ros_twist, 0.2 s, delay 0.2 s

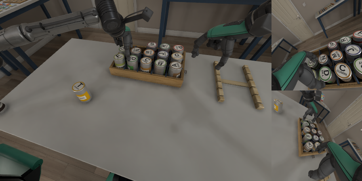R 535 -98 975, 2 0 -100, 60 80 2, 71, tips 15 4 125, 24 90 126, 7 90 126, -10 40 66, -21 39 60. L 573 199 936, 5 -8 -100, -95 -30 -2, 75, tips 14 -2 124, 24 -92 126, 6 -91 125, -10 -40 66, -22 -39 59. Base. Head 17 43. Camera 152 24 1244, 57 21 -79, 29 -96 -5

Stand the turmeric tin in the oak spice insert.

right_twist: {linear: {x: 0.000, y: 0.000, z: 0.000}, angular: {x: 0.00, y: 0.00, z: 0.00}}
right_gripper: {position: 0.071}
right_thumb: {thumb_x: 0.000, thumb_y: 0.000, thumb_z: 0.000}
right_index: {index_x: 0.000, index_y: 0.000, index_z: 0.000}
right_middle: {middle_x: 0.000, middle_y: 0.000, middle_z: 0.000}
right_ring: {ring_x: 0.000, ring_y: 0.000, ring_z: 0.000}
right_little: {little_x: 0.000, little_y: 0.000, little_z: 0.000}
left_twist: {linear: {x: -0.174, y: 0.117, z: 0.000}, angular: {x: -0.14, y: 0.01, z: -0.69}}
left_gripper: {position: 0.075}
left_thumb: {thumb_x: 0.000, thumb_y: 0.000, thumb_z: 0.000}
left_index: {index_x: 0.000, index_y: 0.000, index_z: 0.000}
left_middle: {middle_x: 0.000, middle_y: 0.000, middle_z: 0.000}
left_ring: {ring_x: 0.000, ring_y: 0.000, ring_z: 0.000}
left_little: {little_x: 0.000, little_y: 0.000, little_z: 0.000}
cmd_vel: {linear: {x: 0.000, y: 0.000}, angular: {z: 0.00}}
head: {pan: 0.00, tilt: 0.00}
